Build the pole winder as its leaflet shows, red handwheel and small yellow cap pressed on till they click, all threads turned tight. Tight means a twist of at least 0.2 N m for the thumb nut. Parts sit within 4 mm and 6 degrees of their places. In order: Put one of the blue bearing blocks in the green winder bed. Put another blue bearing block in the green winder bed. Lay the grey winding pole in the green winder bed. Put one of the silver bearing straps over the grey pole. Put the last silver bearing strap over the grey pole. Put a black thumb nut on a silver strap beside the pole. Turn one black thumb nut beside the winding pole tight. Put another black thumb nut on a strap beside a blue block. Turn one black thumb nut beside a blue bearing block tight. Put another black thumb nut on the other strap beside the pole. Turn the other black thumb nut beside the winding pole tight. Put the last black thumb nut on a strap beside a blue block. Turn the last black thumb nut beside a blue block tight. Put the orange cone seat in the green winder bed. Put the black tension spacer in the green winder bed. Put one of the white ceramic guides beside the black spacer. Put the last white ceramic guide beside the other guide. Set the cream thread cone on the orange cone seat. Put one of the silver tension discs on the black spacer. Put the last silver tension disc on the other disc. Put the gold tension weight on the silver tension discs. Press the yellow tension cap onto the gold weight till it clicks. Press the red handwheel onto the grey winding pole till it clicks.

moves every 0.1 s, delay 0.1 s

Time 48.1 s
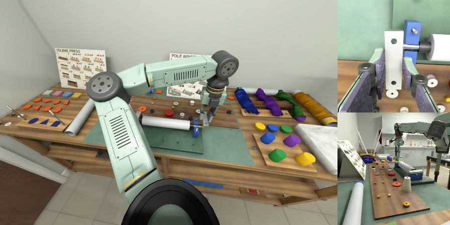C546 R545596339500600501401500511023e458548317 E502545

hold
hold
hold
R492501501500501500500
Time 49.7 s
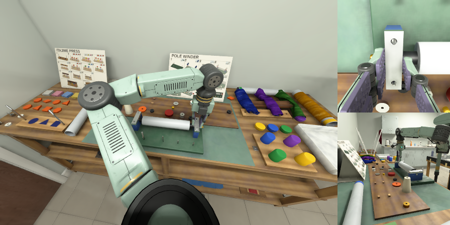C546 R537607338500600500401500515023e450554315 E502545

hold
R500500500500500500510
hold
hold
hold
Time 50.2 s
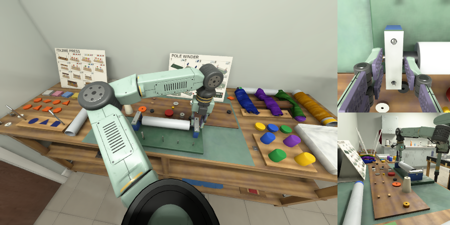C546 R537607338500600500401500515033e450554315 E502545

R500499500
R500490500
R498482502500499500511
R487481509500493500500
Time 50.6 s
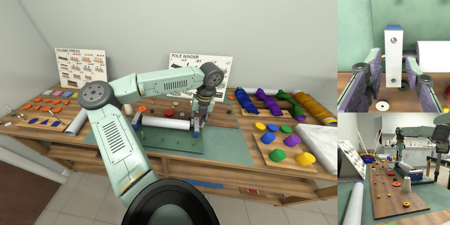C546 R537604338500600500401500514034e451553315 E502545

R473487517500486500500e484498487
R463495524500480500500
R458501527500477500500
R457504528500476500500
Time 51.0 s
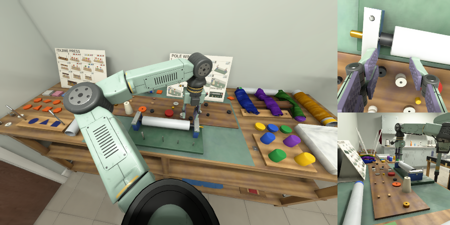C546 R526600346500600500400500493045e445552310 E502545

R456503529500475500500
R456503528500476501500
R457503528500476501500
R457503528501476501500
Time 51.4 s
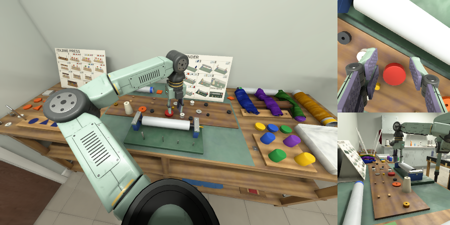C546 R507601358500600499409500459044e438552303 E502545

R456503529501476500500
R456503529501476500500
R456505528500476500500e496505497
R460508526500476501500e497506499
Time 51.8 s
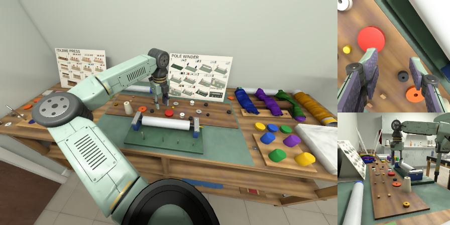C546 R489603370501600500429500430044e434552299 E502545

R466514522500476501500
R474521517501477501500
R483527512501479501500
R492525506501484500500
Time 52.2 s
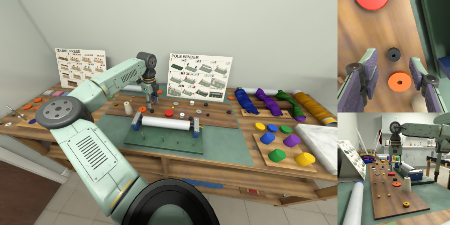C546 R476610378500600500456500410044e433556299 E502545

R497519502500489500500
R499511500500494500500
hold
hold
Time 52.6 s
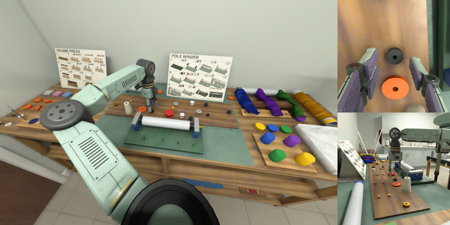C546 R474616379500600500469500405045e433559299 E502545

hold
R500508500
R500515499
R500518499
R500515500
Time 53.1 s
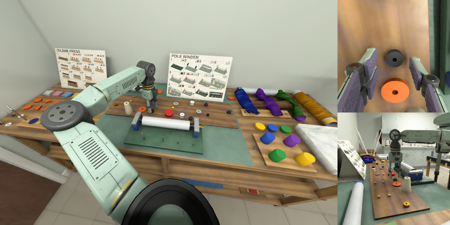C546 R474620379500600500469500405044e432560299 E502545

R500509500
hold
hold
hold
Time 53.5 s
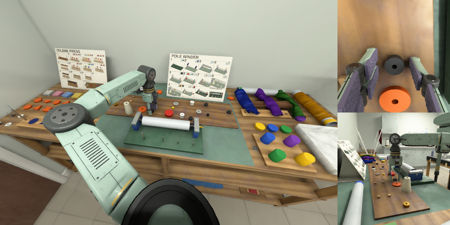C546 R474624379500600500469500405045e432562299 E502545

R500500500501500500460
R500500500501500500460
R500500500500500500460
R500500500500500500460
hold
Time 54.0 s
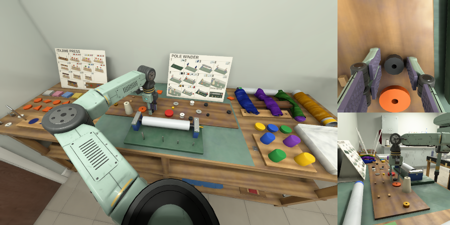C546 R474624379500600501469501405037e432562299 E502545

hold
hold
hold
R500494500
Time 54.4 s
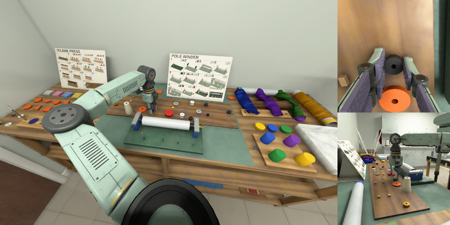C546 R474624379500600501469501405025e432562299 E502545

R500484499
R498473495500497500500
R495464488499493500500
R491464480499486500500
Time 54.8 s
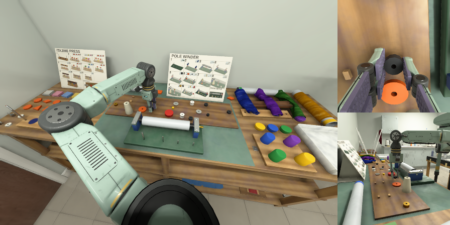C546 R474620379500600501470501405024e432559298 E502545

R487470473500477500500
R484477468500471500500
R482479464499469500500e485485464
R482481463499469499500
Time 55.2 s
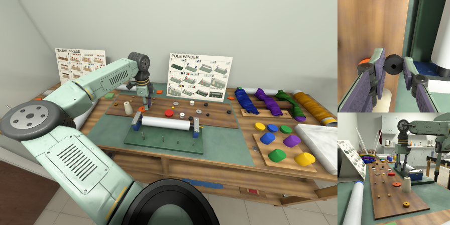C546 R469605368499600501500501400024e427550287 E502545

R482481462499468499500
R482481462499469499500
R483482464499471500500
R486486470499476500500
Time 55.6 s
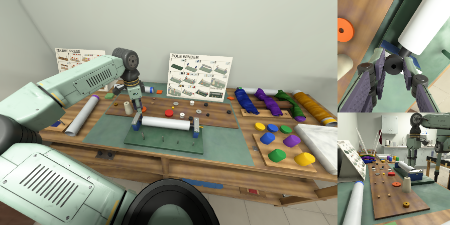C546 R463598354500600501539501408024e422544270 E502545

R490489478499482500500e497496477
R494494487499489500500e496504488
R497498495499495500500
hold
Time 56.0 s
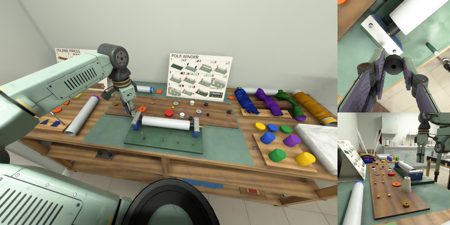C546 R457592342500600501566501425024e421541260 E502545

hold
R500500500
R500504500500498500500
R500512499500495500500
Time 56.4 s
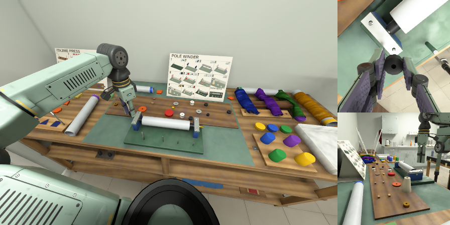C546 R457592342500600500567500426024e421541260 E502545

R499519499500493500500
R499522500501494499500
R500520500501496499500
R500515500500498500500
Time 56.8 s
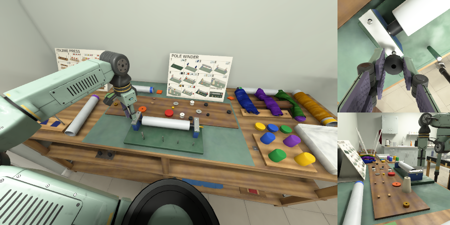C546 R457598342500600500573500431024e420543259 E502545

R500510500
R500508500
R500506500
R500503500
